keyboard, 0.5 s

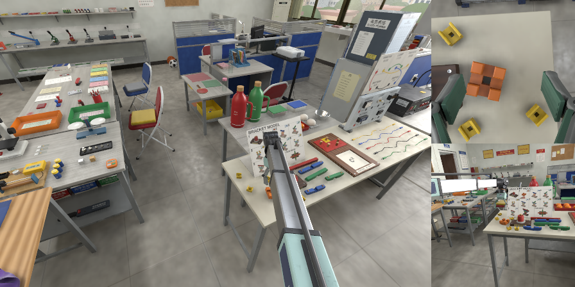R 302 781 654, 12 88 -46, -93 -7 -37, 82. Base. Camera 926, 0 63 78, 100 0 0

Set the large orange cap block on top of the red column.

> d13 f21 w6 k5 q28 l6
